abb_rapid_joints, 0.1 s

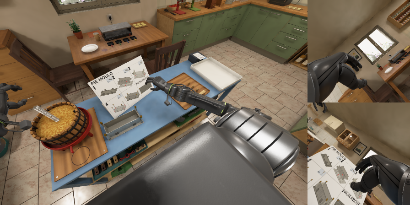R joints -10 55 -11 116 -8 -4 57, 510 -250 251, 68 31 -67, 61 27 75, 33, tips 12 16 104, 20 62 105, 5 62 106, -8 33 55, -18 33 50. L joints 77 74 -89 121 -19 -38 102, 590 259 403, 78 -13 -62, -61 11 -79, 32, tips 13 -17 105, 20 -62 106, 5 -61 105, -8 -34 55, -18 -33 50. Torso joints 850. Base. Head -31 55. Camera 115 -38 710, 49 -30 -82, -52 -85 0
T_ROB_R: MoveAbsJ [-9.7,55.2,-11.5,116.5,-7.7,-4.3,57.4], vmax, fine, tool0;
T_ROB_R: g_MoveTo 32.8;
T_ROB_R: Set_thumb [12.0,16.5,104.3];
T_ROB_R: Set_index [20.5,61.7,105.4];
T_ROB_R: Set_middle [5.2,62.1,105.6];
T_ROB_R: Set_ring [-8.1,33.4,55.3];
T_ROB_R: Set_little [-17.7,32.7,50.3];
T_ROB_L: MoveAbsJ [76.7,74.1,-89.4,120.8,-18.9,-38.2,102.4], vmax, fine, tool0;
T_ROB_L: g_MoveTo 31.9;
T_ROB_L: Set_thumb [12.5,-17.1,104.6];
T_ROB_L: Set_index [19.8,-62.1,105.6];
T_ROB_L: Set_middle [5.0,-61.2,105.4];
T_ROB_L: Set_ring [-8.4,-33.8,55.4];
T_ROB_L: Set_little [-18.0,-33.0,50.1];
Set_torso [850.4];
Set_base [0.0,0.0,0.0];
Set_head [-31.5,54.6];

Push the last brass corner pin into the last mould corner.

Stop;
